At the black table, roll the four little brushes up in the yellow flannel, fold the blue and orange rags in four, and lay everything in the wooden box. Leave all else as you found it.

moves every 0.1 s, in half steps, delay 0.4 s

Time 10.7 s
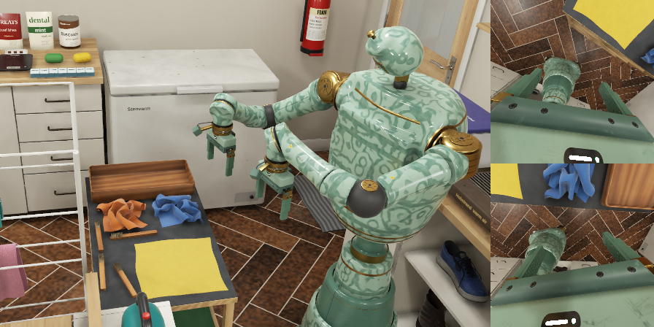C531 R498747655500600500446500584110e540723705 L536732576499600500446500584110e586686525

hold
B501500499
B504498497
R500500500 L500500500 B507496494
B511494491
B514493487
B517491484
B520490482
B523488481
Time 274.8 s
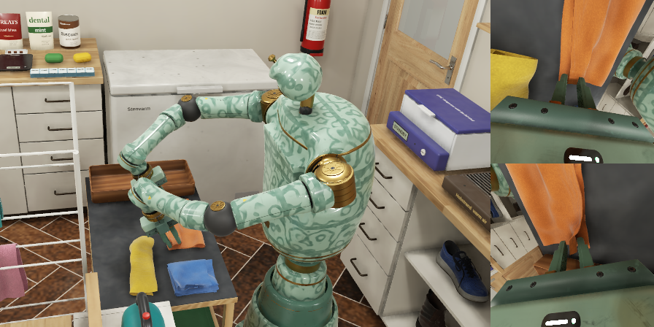C531 R453785651548587513416549476021e469716699 L467785595540591512588458524020e502722546

R500500500500500507500 L504494501
R501500498497500510500 L506490502
R502500501495500514500 L508488503499500502500
R500502500494500518500 L510486503
R500502500493500520500 L512488504499500502500
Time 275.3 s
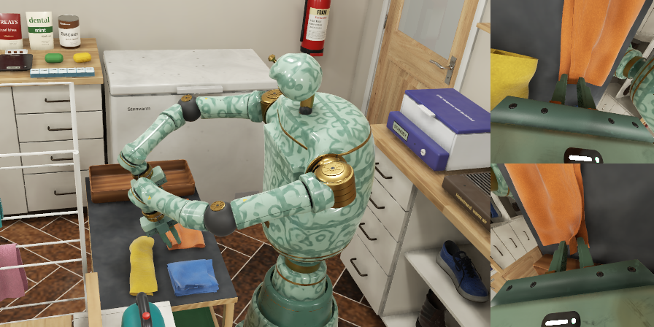C531 R452785651546588513416548476021e469716699 L467785595540591512587458524020e502722546

R501502498493500520500 L512490504
R500502500493500520500 L517494504500500503500
R500502500494500518500 L521498508500500503500
R498502499496500517500 L526502509499500504500
R498500499497500515500 L527502510
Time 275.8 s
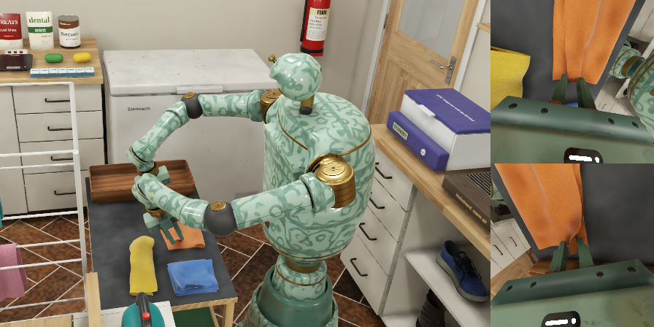C531 R452785651532594509409534474021e471716705 L469782596539591511588459525020e502721544

R498500499496500512500 L526502509499500502500
R498500499496500509500 L523502506499500502500
R496502499497500508500 L517508504
R492502497498500506500 L512512504
R490500497498500506500 L509514504
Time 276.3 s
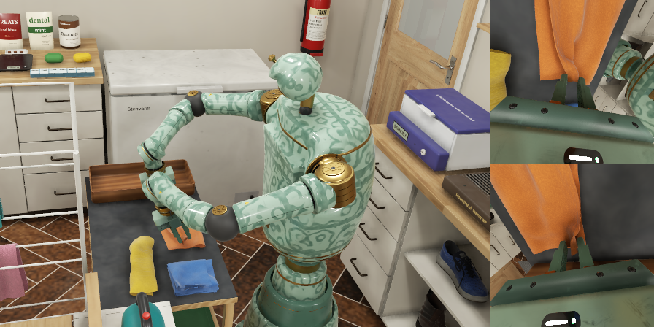C531 R452786651517598505405518473021e474716711 L475782598536593511589462525020e503721540

R490500497498500506500 L506512502
R490500497498500506500 L500506500
R490500497498500506500 L497502498
R490500497498500506500 L492500497
R490500497498500506500 L488500496
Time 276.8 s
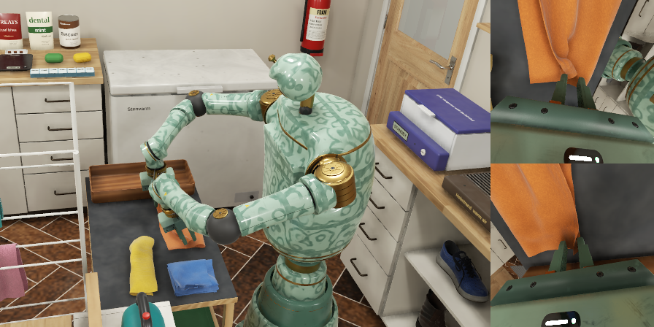C531 R450787651511599503404511473021e475717712 L479785599536593510589463525020e504723538

R490500497499500504500 L483498496
R490500497499500504500 L480498493
R490498497499500504500 L479500492
R491498499499500504500 L480500493
R492498497 L481500496
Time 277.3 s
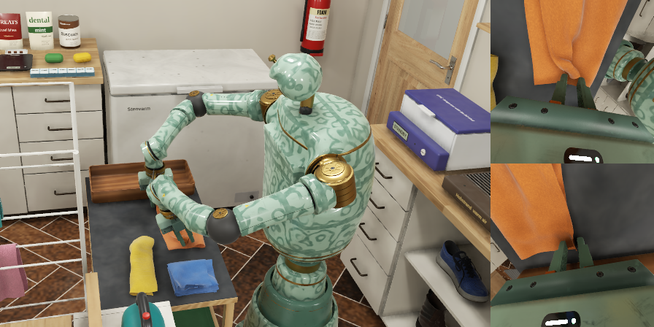C531 R447787650505600501404505473021e475717713 L477785599536593510589463525020e504723539

R492498497498500503500 L481498496
R490498497 L482498494
R490498497499500504500 L483498493
R491500496 L482500494500500503500
R492500497500500503500 L482500494
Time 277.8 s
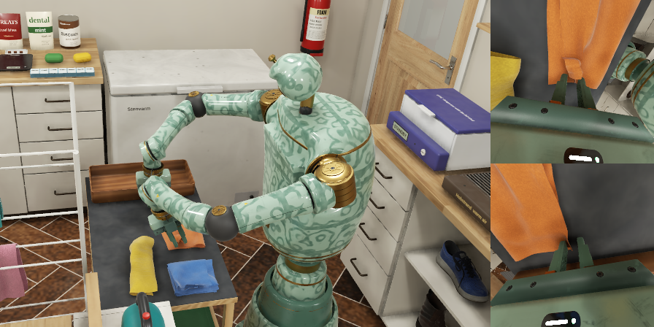C531 R444787649502600500404502473021e475718712 L470785597536593510589462525020e503723543

R491498499499500502500 L485500494498500503500
R491498499498500503500 L485498494498500503500
R494498498 L483498496
R496498499500500503500 L485498497500500503500
R496498499 L488500496
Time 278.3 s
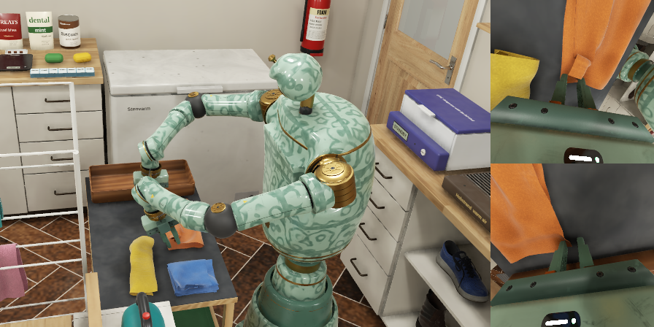C531 R441787649500600500404500473021e474718711 L466785595535593510590463525020e502723545

R496500499 L491500496500500503500
hold
hold
hold
hold
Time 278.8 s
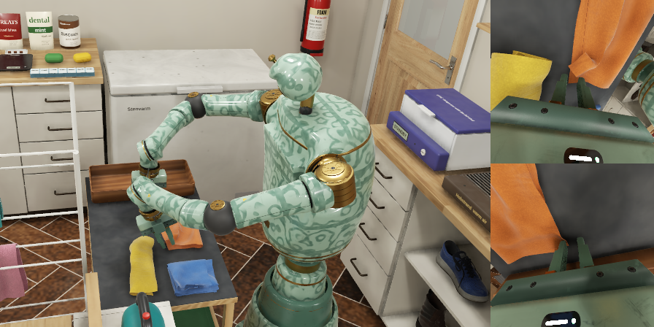C531 R439787648498600499404498473021e474718711 L462785594533594510590466525020e501722547

hold
L502494501498500503511
L503488502497500508500
L503484502497500510500
L503484502497500510500
L500486503497500510500
L499488504496500512500
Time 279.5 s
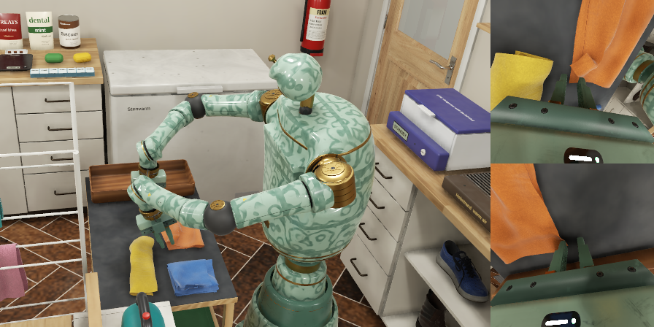C531 R439787648498600499404498473021e474718711 L462785594531595509591468526031e501722546

L499494509495500514500
L498498513497500515500
L497502518496500517500
L497502518496500517500
L497502518497500515500
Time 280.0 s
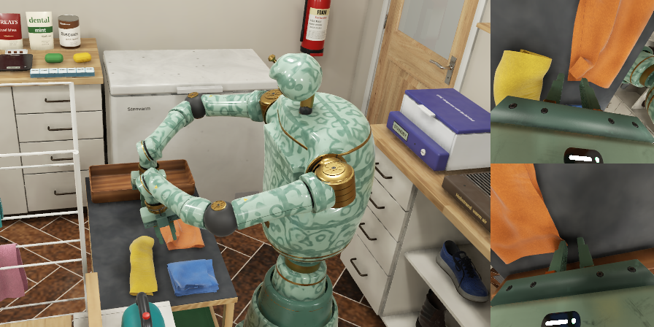C531 R439787648498600499404498473021e474718711 L462781596519598505594480527031e502719542

L496504512496500512500
L498506506497500508500
L502508501499500504500
L503510500500500503500
L500510500
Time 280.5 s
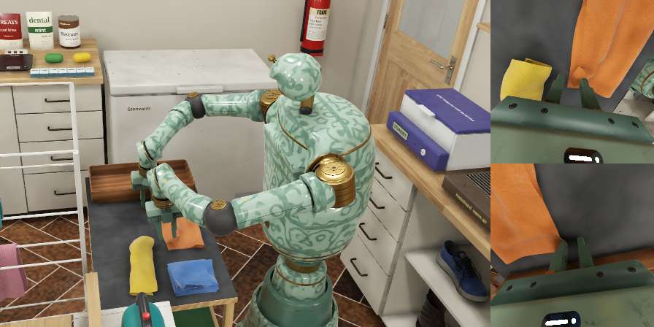C531 R439787648498600499404498473021e474718711 L461782600506600502596493527031e502719542

L500512500499500502500
L502512501
L503512500499500502500
L503512500500500503500
L500510500
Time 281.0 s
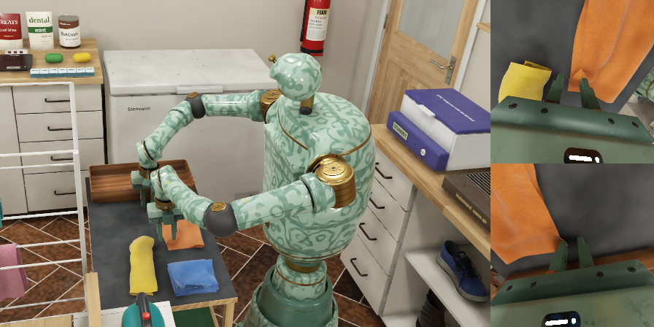C531 R439787648498600499404498473021e474718711 L460784600503600501596497527031e502720542

L500508500
hold
hold
hold
L501500498499496502500
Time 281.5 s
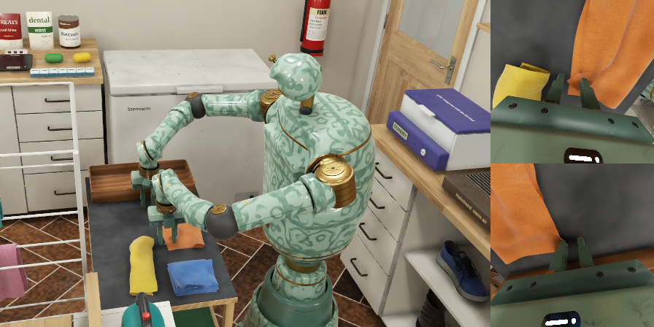C531 R439787648498600499404498473021e474718711 L460788600502600501596498527031e503722542

L501500496499492502500
L499500494499490502500
L499500492500490500500
L499500492500488500500
L499500492499486502500
L500502493499488502500
L499502494499490502500
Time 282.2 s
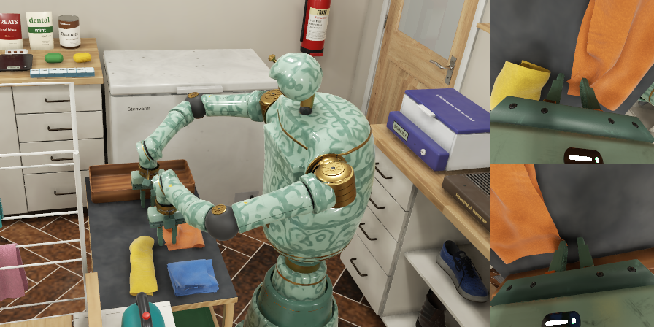C531 R439787648498600499404498473021e474718711 L460788599501600500595499532031e503722542

L499502494499490502500
L499502494499492502500
hold
L500502497
hold
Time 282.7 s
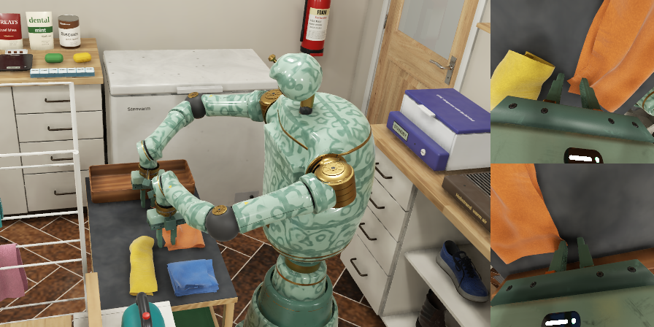C531 R439787648498600499404497473021e474718711 L460788598500600500591500542031e503722540

hold
L499502494500496500500
L497502493500492500500
L499502492499490502500
L500502490499488502500
L498502489499486502500
L498502489499484502500
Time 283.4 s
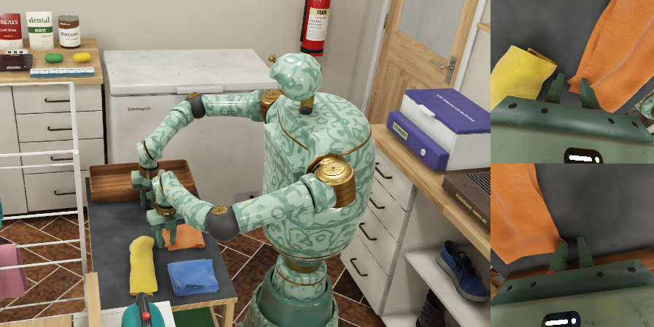C531 R439787648498600499404498473021e474718711 L460788597500600500589500546031e503722540

L498502489499484502500
L498502489499486502500
L498502489499486502500
L498502489499486502500
L498502489499490502500
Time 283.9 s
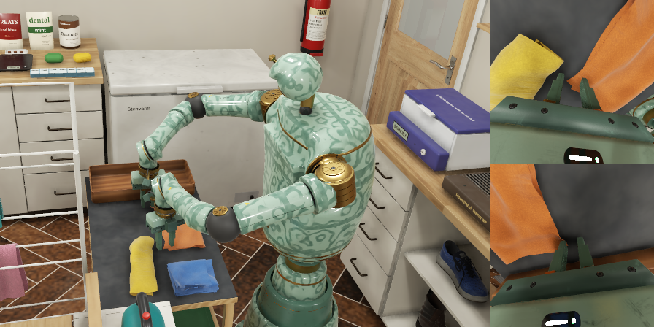C531 R439787648498600499404497473021e474718711 L459788595499600500582501557031e503721538

L499502492499492502500
hold
hold
hold
R503490500500502500525 L500496497
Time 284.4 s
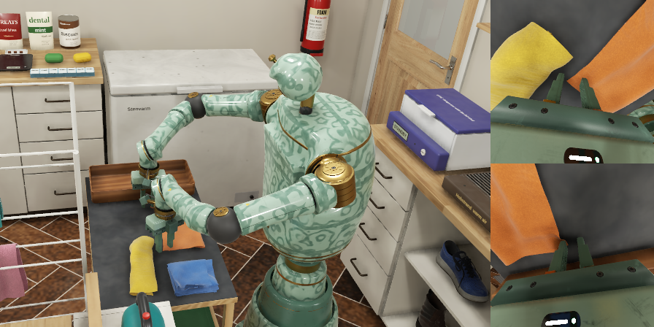C531 R439787648498600499404498473021e474718711 L459788592498600500575501567031e504721536

R503482500500504500500 L501488498
R503478500500506500500 L503480500
R504476501501508498500 L502476501
R504476501500510497500 L503474500e498490496
R504478501500512497500 L504474498e499492494
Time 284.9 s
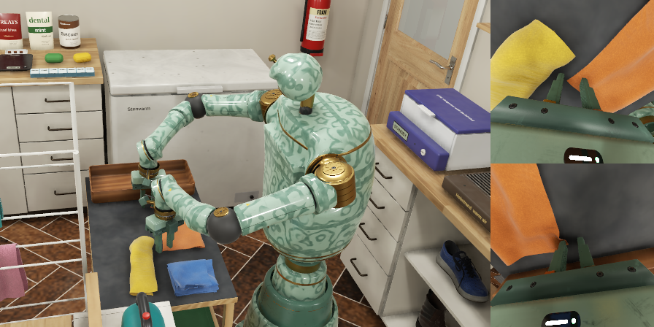C531 R439786648498600499404498473034e474718711 L459787592498600500573502568031e504720536

R504482501500514500500 L505472493
R507488500500516500500 L508470489500502500500
R510490500500518497500 L515468479
R512492501500522497500 L520466468500504497500
R512492501500528500500 L527464455500506497500
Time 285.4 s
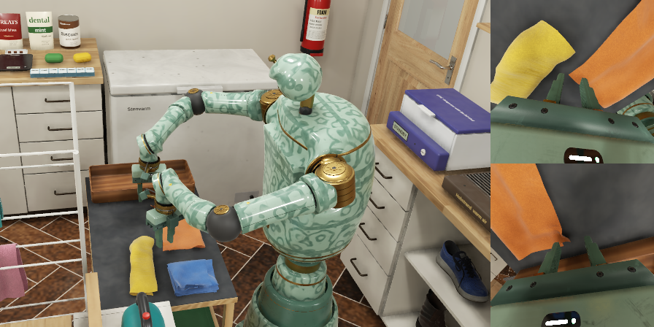C531 R440780648499600499402499481046e474715712 L459782592498600500573502568031e504717534

R514492500500530500500 L530464448501506498500
R517492500498532499500 L535464441501508498500
R517494500498534499500 L537464438500508497500
R518494503498536499500 L536466439500508497500
R518494503500536497500 L535468441500508497500
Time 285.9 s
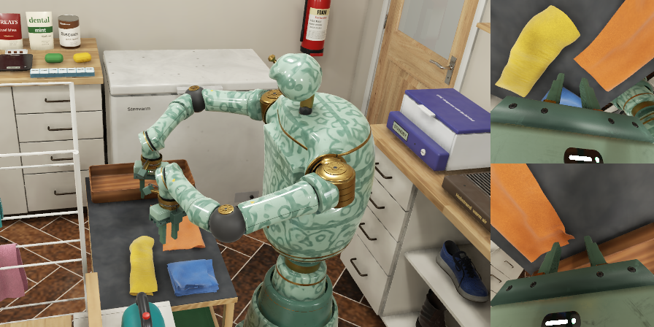C531 R443777648500600499400500504046e474712713 L464772583498600500576502565031e508711523

R518496503500534497500 L533474443500508497500
R516496502498534499500 L531476446498506499500
R516498502500534500500 L531478446500506500500
R515498503500532500500 L533478447500508500500
R516500502498532499500 L533478443498508499500
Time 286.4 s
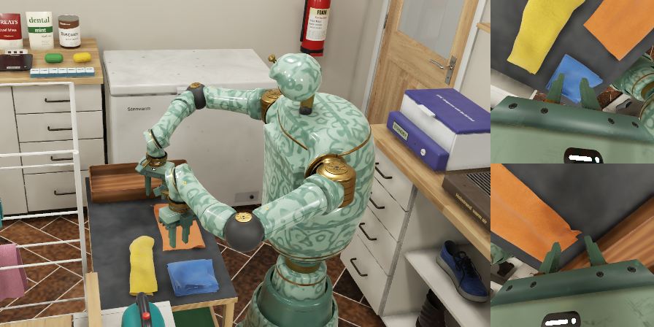C531 R447776649501600498407501536046e475710715 L474763567499600500580500559031e518705508

R518502503498534499500 L535480441498508499500
R519504504498536499500 L535480441501508498500
R519504504498536499500 L535482441501506498500
R518504503500536497500 L535482444500506500500
R517504504500536497500 L534484446498508499500
